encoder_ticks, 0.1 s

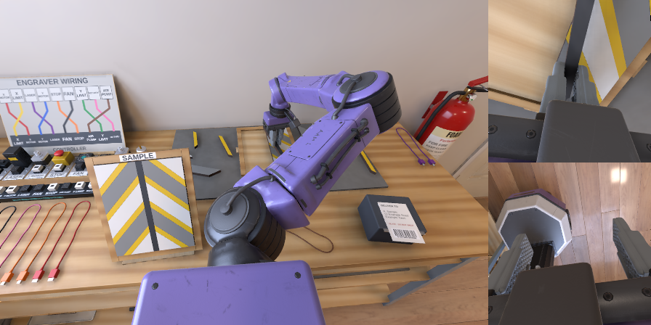R joints 169 -16 -18 130 40 -55 -19, 377 -312 146, 0 0 -100, 0 -100 0, 94. L joints 117 28 -77 89 86 -80 16, 218 710 65, 0 -1 -100, 98 21 0, 13. Torso joints 634. Base. Head 86 45. Camera 56 82 593, 5 70 -71, 100 -7 0
3976,1871,1840,3526,2498,1419,1835,94,3378,2363,1169,3058,3029,1141,2235,13,634,0,0,2048,3026,2560

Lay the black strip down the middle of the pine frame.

3974,1871,1839,3525,2497,1419,1835,94,3375,2421,1160,3016,3027,1145,2088,11,634,0,0,2048,3026,2560
